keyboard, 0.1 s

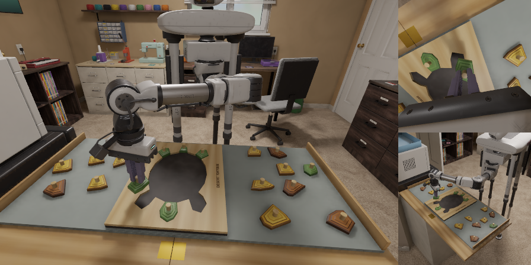R -162 357 398, -1 100 1, -97 -1 26, 13. Base. Camera 449, 0 48 88, 100 -1 0

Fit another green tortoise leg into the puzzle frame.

> d3 f4 s4 x13
